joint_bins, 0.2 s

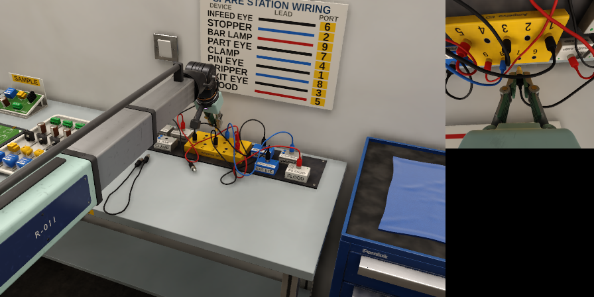R joints -2 89 195 195 0 -59 1, 1013 28 97, 50 2 -87, -1 100 2, 13. Torso joints 684. Base. Camera -130 -475 753, 79 33 -52, 39 -92 1

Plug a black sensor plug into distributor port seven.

128 127 128 128 128 129 128 0 128 128 128 128
